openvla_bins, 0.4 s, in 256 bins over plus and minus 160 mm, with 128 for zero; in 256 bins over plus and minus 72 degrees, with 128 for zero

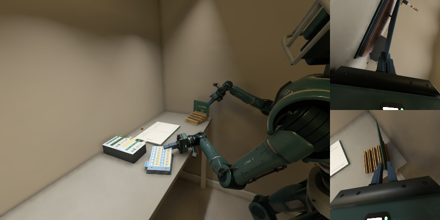R 364 -54 1225, -41 58 70, 76 -20 61, 14. L 5 207 819, -96 21 -17, -8 -83 -55, 2. Base. Camera 510, -5 -95 -31

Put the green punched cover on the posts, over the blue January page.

124 133 135 128 128 128 32 128 129 128 131 128 128 1 128 128 128
